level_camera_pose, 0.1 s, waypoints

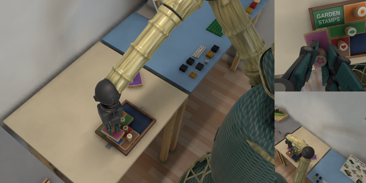R -93 1030 564, 0 100 -1, 90 1 43, 18. Camera 1170, 0 81 58, 100 0 0
R477758391500600499590501543018

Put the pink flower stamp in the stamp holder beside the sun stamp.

R482756404501600500591500541010
